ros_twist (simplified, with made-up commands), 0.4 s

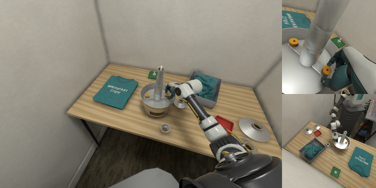R 524 -429 147, 15 17 -97, 98 -11 14, 20, tips 16 22 124, 15 71 125, 7 44 66, -10 40 59, -22 41 53. Base. Head -23 46. Camera 65 -37 750, 64 -27 -72, -39 -92 0

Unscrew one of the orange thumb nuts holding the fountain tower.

twist: {linear: {x: -0.001, y: 0.001, z: -0.002}, angular: {x: 0.18, y: -0.11, z: -1.64}}
gripper: {position: 0.020}
thumb: {thumb_x: 0.000, thumb_y: 0.000, thumb_z: 0.000}
index: {index_x: 0.000, index_y: 0.000, index_z: 0.000}
middle: {middle_x: -0.002, middle_y: -0.001, middle_z: 0.007}
ring: {ring_x: 0.000, ring_y: -0.001, ring_z: 0.003}
little: {little_x: 0.001, little_y: -0.003, little_z: 0.011}
cmd_vel: {linear: {x: 0.000, y: 0.000}, angular: {z: 0.000}}
head: {pan: 0.00, tilt: 0.00}
